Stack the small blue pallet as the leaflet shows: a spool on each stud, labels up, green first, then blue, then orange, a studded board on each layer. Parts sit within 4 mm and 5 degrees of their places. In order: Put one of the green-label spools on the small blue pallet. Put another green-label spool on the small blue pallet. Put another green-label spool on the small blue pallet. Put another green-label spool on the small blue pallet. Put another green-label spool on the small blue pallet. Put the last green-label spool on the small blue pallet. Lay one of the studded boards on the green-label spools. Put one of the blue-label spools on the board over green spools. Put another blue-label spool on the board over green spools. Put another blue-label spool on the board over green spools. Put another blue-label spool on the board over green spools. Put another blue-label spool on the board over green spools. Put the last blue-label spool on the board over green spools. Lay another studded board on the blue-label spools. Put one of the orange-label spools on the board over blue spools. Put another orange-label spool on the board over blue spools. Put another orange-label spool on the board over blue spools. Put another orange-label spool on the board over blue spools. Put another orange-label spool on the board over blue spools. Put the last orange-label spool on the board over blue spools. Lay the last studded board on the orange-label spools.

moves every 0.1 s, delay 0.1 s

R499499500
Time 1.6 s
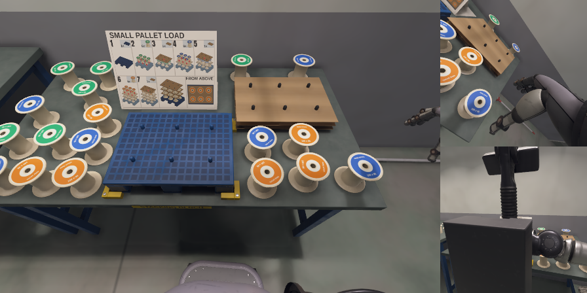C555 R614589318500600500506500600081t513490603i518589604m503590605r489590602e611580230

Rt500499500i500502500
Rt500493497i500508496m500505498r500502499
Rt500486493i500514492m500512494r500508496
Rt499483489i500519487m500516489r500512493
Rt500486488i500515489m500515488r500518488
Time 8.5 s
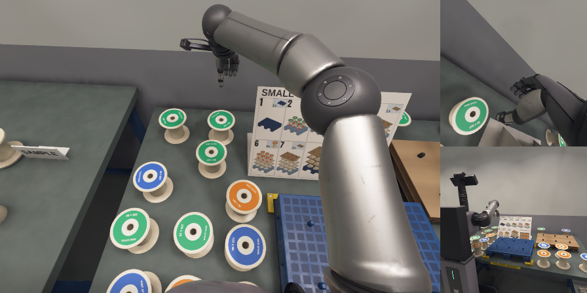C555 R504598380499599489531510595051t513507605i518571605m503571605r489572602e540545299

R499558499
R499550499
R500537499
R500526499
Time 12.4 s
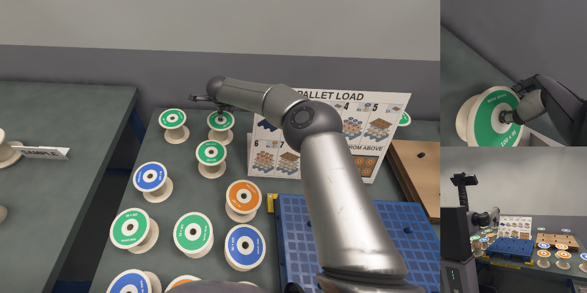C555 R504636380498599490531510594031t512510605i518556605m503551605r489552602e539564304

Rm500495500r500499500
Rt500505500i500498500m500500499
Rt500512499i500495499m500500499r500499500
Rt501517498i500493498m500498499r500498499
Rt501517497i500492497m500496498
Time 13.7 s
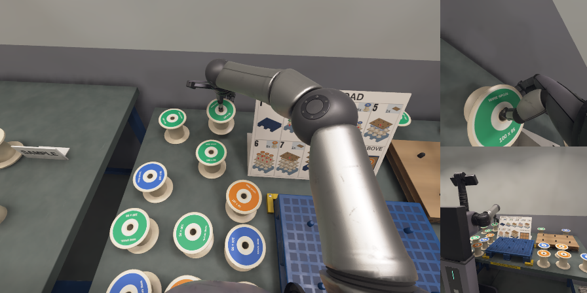C555 R504621380498599490531510594019t513516604i517550605m504545605r490547602e541555302

R500435499
R499435499
R499434498t500515497i500494498m500496498
R499434498
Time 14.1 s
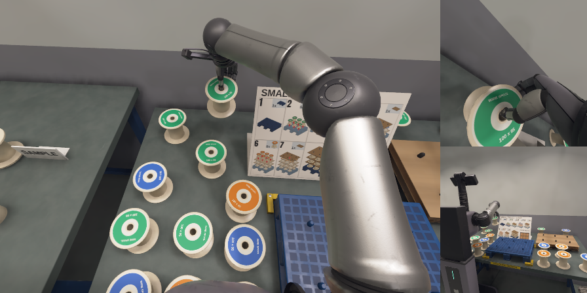C555 R504598380498599490531510594019t513516604i518550605m504545605r490547602e541546300

R501435498
R505438497499497500500
R512442495498495500500
R526452490497492500500
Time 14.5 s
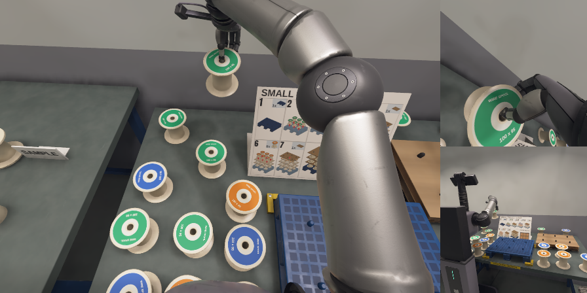C555 R504575380498599490530510595019t513516604i518550604m503545605r490547602e536540297

R540462486496490501500e533484492
R552475483496490501500e552484490
R557485482496490500500e557489487
R553494482497491500500
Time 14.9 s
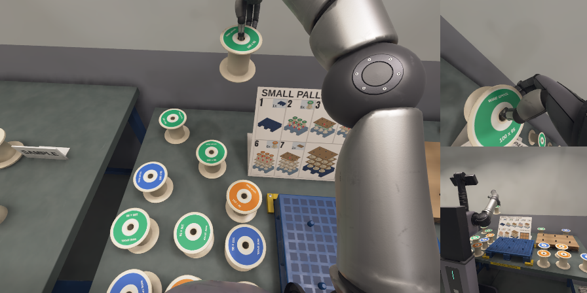C555 R517561376499599485520515597019t513516604i518550604m503545605r490547602e545535294

R545499484497493500500
R533501487
R522502491
R511501495
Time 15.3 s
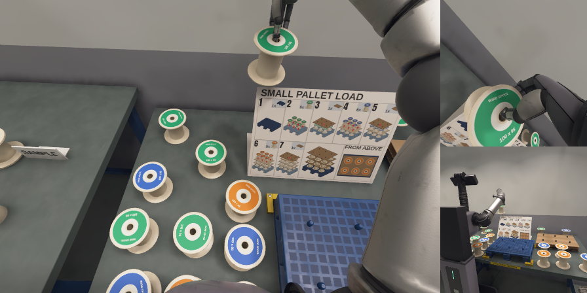C555 R534560371500598482511518598019t513516604i518550604m503545605r490547602e561533289

hold
hold
hold
hold
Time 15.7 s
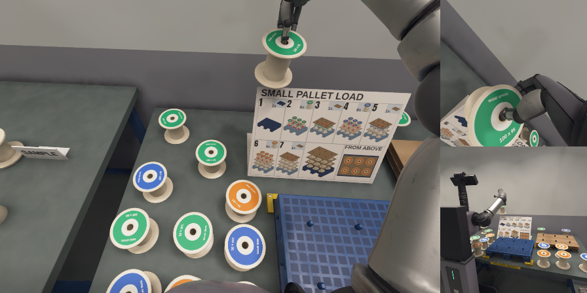C555 R538560370500598482511518598019t513516604i518550604m503545605r490547602e565532288

Ri499496499m500495498
hold
R498499498
hold
hold
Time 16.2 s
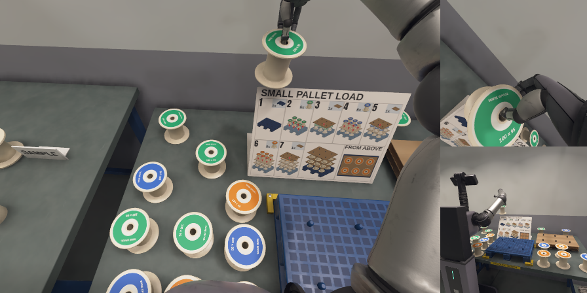C555 R537560370500598481511518598019t513516604i517550605m503545605r490547602e564532288

hold
hold
B493501494
B481502483
B468503472
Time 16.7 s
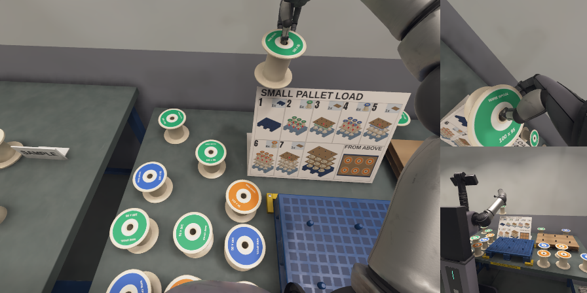C555 R537561369500598481511519598019t513516604i517550605m503545605r490547602e565532287

B456504462
B447505455
B442505450
B440506448
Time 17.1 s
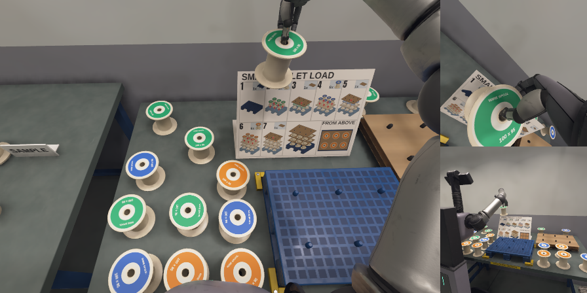C555 R537560369500598482511518598019t513516604i517550605m503545605r490547602e565532287

B441506448
Rt499515497 B445506452
B452505458
B462504466
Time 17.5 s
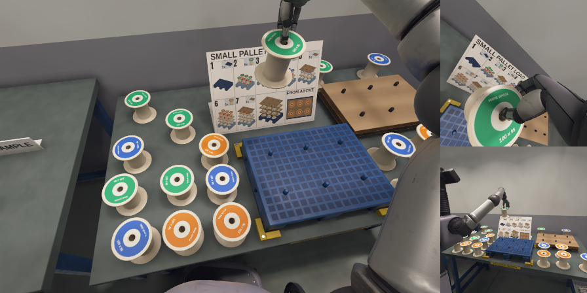C555 R537560370500598482511518598019t512516604i517550605m503545605r490547602e564532289

B474502477
B487501489
hold
hold
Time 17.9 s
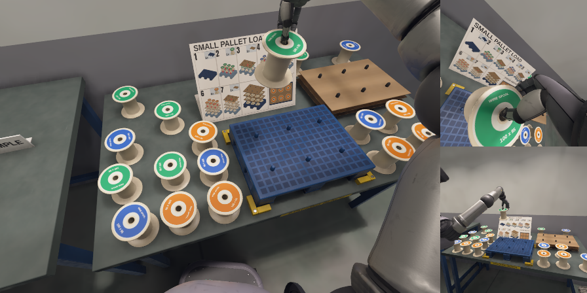C555 R537560370500598482511518598019t512516604i517550605m503545605r490547602e565533290

hold
hold
hold
hold
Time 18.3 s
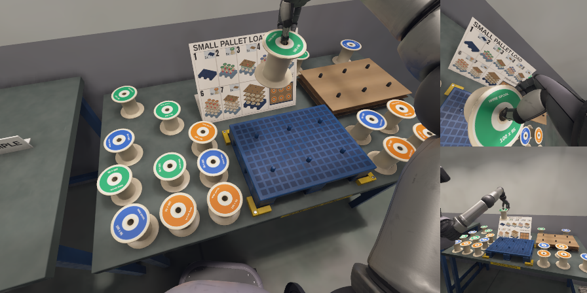C555 R537560369500598481511518598019t512516604i517550605m503545605r490547602e565532288

hold
R506503497500499500500
R515507494499498500500
R528514490499496500500
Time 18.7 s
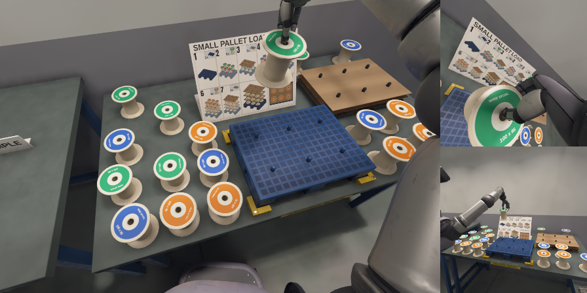C555 R538561369500598482510518598019t512516604i517550605m503545605r490547602e565532288

R538520487498495500500
R546525484497493500500
R550529483496492500500e540518482
R551531482496490499500e538521483
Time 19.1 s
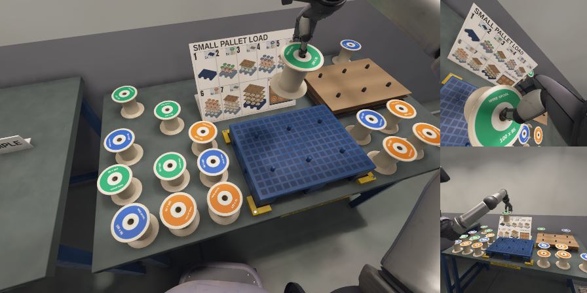C555 R550568366502598479505520598019t512516604i517550605m503545605r490547602e576535283

R552533482496489499500
R551533482496489499500
R551534482496489499500
R550536482496490499500
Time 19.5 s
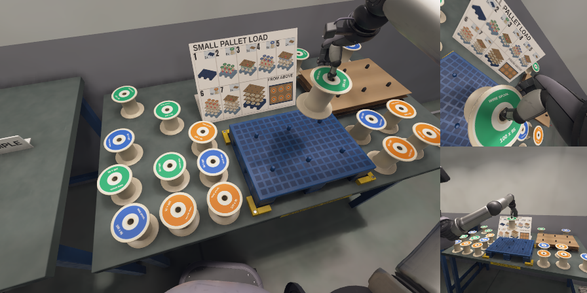C555 R570580360505597475492525596019t512516604i517550605m503545605r490547602e590542277

R549537482496490499500
R547540483496491498500
R544541484497491498500e516523489
R537540487497492498500e512521490
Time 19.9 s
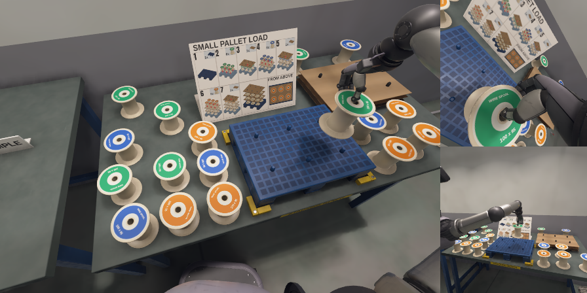C555 R588593354510595472480530593019t512516604i517550605m503545605r490547602e597550271

R528537489498494499500e510520493
R516530493e506513496
R508522496
R502512498
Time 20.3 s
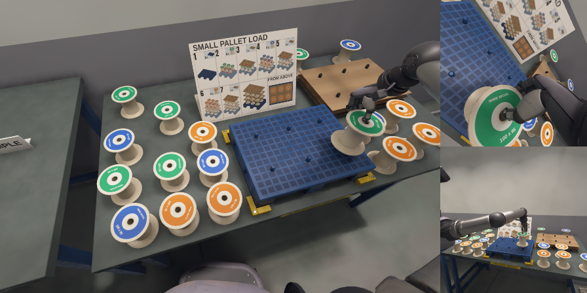C555 R599607350513594470473533591019t512516604i517550605m503545605r490547602e601557268

hold
hold
R499499500
hold
hold
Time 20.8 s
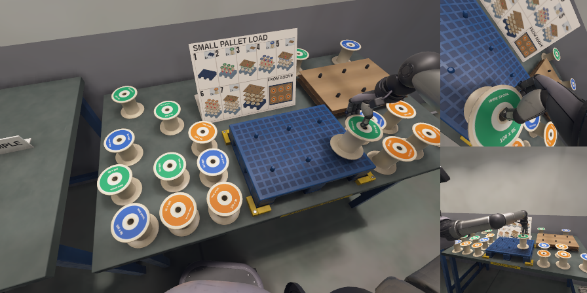C555 R600611349513594470473533591019t512516604i517550605m503545605r490547602e602558268

hold
hold
R497501498501500499500
R496505498502500498500
R497509498
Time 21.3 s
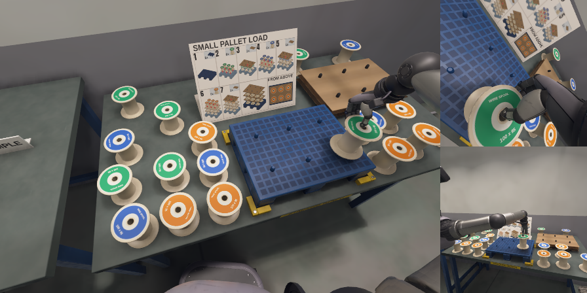C555 R600612349514595471474532591019t512516604i517550605m503545605r490547602e602558268

R498511499
R499513499500500499500
R499512499
R499509499
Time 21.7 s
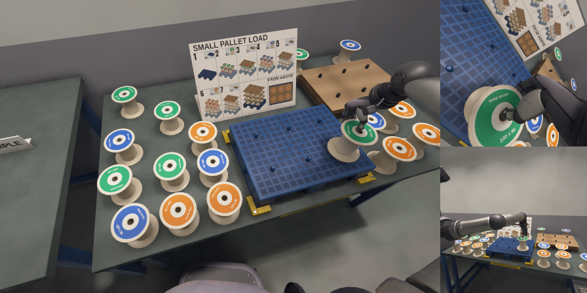C555 R600616349515595472474532591019t512516604i517550605m503545605r490547602e602559267

R499506499
hold
R499501499
hold
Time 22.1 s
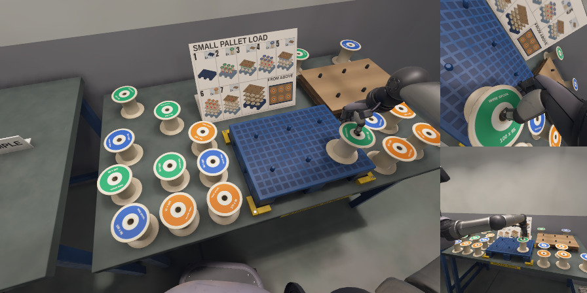C555 R600618349516595472474532591019t512516604i517550605m503545605r490547602e602560267

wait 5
R500499500t500508499i500498500m500497499
Rt501500500i500499500m500499500
R499499502t500499500i500501500m500502500r500502500
R498499503t500498500i500502500m500503500r500503500
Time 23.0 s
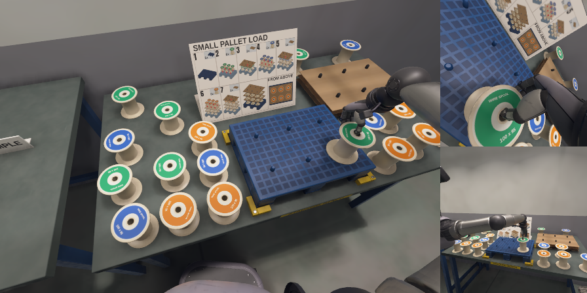C555 R600619349516595472474532591020t512515605i517551605m503545605r490547602e602560267

R497498504t500497500i500504500m500505500r500505500
R497498504t500494499i500510500m500512500r500508500
R498497504t500486499i500517500m500522500r500518501
R498495502t500487499i500515500r500516501
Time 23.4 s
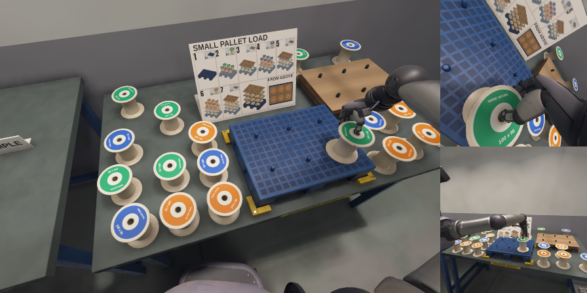C555 R599618351516595472474532591030t512511604i517556605m503551605r490552602e602560269

R499489500m500513500
R499484499t500501500r500508500
R499486499m501502500
Rt500505501
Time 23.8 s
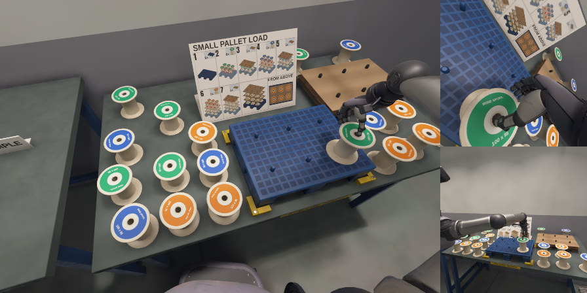C555 R599615351516595472474532591058t512500604i517570605m503570605r490568603e601558269

Rt500506500
Rt500505500
hold
R499497499
